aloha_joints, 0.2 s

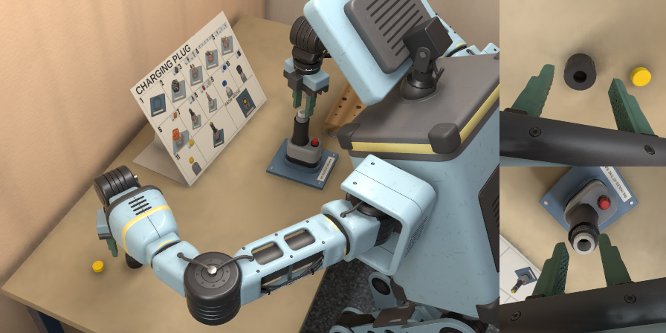R joints 140 15 -89 106 -68 91 15, 394 -2 196, 0 0 -100, -97 23 0, 34. L joints 119 74 -90 89 -90 90 -28, 496 510 61, 1 0 -100, 69 73 0, 62. Torso joints 385. Base. Camera -183 931 1091, 44 -55 -71, -78 -63 0
[2.075, 1.287, -1.571, 1.555, -1.570, 1.569, -0.487, 0.56, 2.444, 0.265, -1.545, 1.855, -1.193, 1.584, 0.257, 0.31, 0.385, 0.000, 0.000, 0.000]

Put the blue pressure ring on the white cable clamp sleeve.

[2.075, 1.285, -1.571, 1.556, -1.570, 1.570, -0.485, 0.56, 2.442, 0.327, -1.539, 1.859, -1.192, 1.609, 0.205, 0.47, 0.385, 0.000, 0.000, 0.000]
